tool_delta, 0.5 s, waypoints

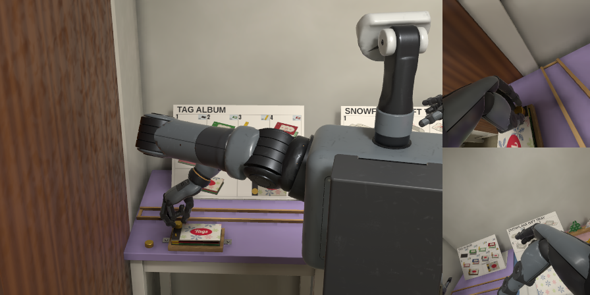R 496 574 1426, -80 50 33, 38 1 92, 96, tips 17 -13 122, 29 106 123, 6 107 125, -18 107 121. L -133 933 1534, 0 100 0, 97 0 23, 16, tips 17 -31 123, 25 -64 125, 6 -63 124, -13 -40 60. Base. Camera 1787, 0 42 91, 100 1 0

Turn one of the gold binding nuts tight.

R500501500 L497501504499499626485t501490497i500506498m500506498r500499498 B500500500
